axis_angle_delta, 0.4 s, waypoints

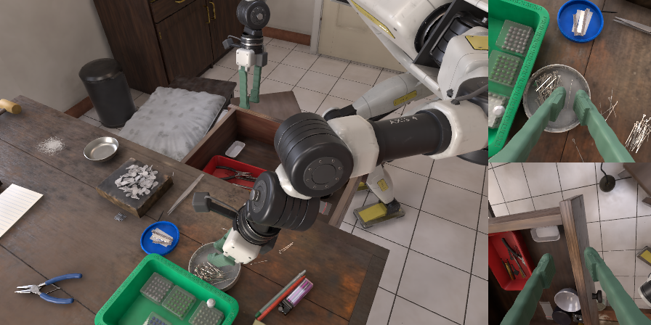R 596 32 144, 14 21 -97, -70 -68 -24, 43. L 791 533 176, 39 -29 -87, -60 -80 0, 12. Camera 798 868 762, -14 -68 -72, -97 25 -5

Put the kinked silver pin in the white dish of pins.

right position: 0.0 0.0 0.0
left position: 0.7 -0.5 4.0; gripper: 4.0
